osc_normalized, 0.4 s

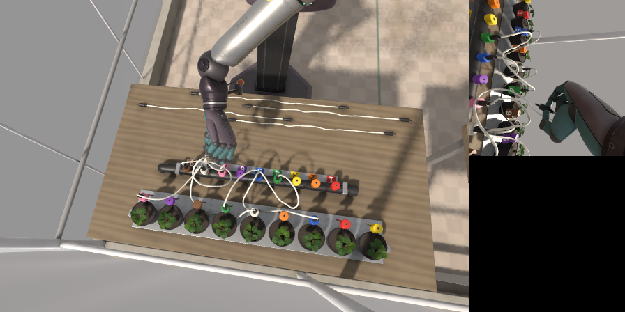R 668 -122 229, 63 -40 -66, 64 75 15, 0, tips 18 36 105, 19 57 107, 7 45 63, -10 44 55, -22 42 51. Base. Camera 865 16 909, -30 -11 -95, -15 99 -7

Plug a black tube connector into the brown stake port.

[0.443, -0.176, -0.290, -0.279, -0.255, 0.101, 0.99, 0.013, 0.064, -0.063, 0.013, -0.051, -0.063, 0.000, 0.000, 0.000, 0.000, 0.000, 0.000, 0.000, 0.000, 0.000, 0.000, 0.000, 0.000]
